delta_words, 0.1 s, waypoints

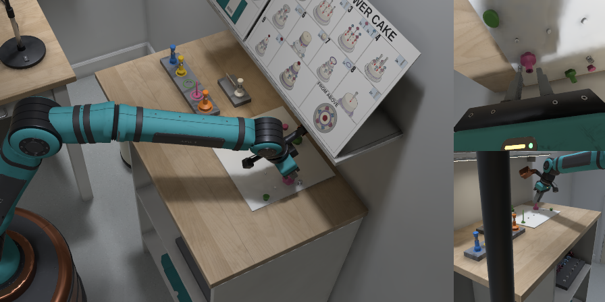R 236 1355 979, 39 90 20, -44 0 90, 29. Camera 1415, 3 79 61, 100 -4 0

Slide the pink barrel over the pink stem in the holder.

R left 1 down 16 away 1 tipright 1
